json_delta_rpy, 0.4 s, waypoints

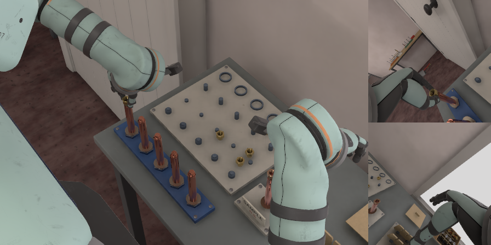R 449 -130 269, 0 0 -100, 100 0 0, 81, tips 13 -10 103, 18 89 104, 3 90 105. L 347 312 116, 0 0 -100, 1 -100 0, 6, tips 13 -25 104, 13 -50 105, 5 -38 53. Base. Camera 2 -404 998, 35 52 -78, 80 -61 -4

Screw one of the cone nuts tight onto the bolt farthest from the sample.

{"right": {"position": {"x": -0.3, "y": 0.3, "z": 0.1}, "rotation": {"roll": 0.0, "pitch": -0.1, "yaw": 0.0}, "thumb": {"thumb_x": -0.1, "thumb_y": 0.0, "thumb_z": 0.0}}, "left": {"position": {"x": -0.4, "y": 0.8, "z": -0.3}, "rotation": {"roll": -0.1, "pitch": 0.1, "yaw": 18.7}, "grip": 0.13, "thumb": {"thumb_x": 0.9, "thumb_y": 3.6, "thumb_z": 0.0}, "index": {"index_x": 0.2, "index_y": -3.0, "index_z": 0.1}, "middle": {"middle_x": 0.0, "middle_y": 0.5, "middle_z": 0.6}}, "base": {"forward": -0.1, "left": 0.0, "turn_left": 0.0}}
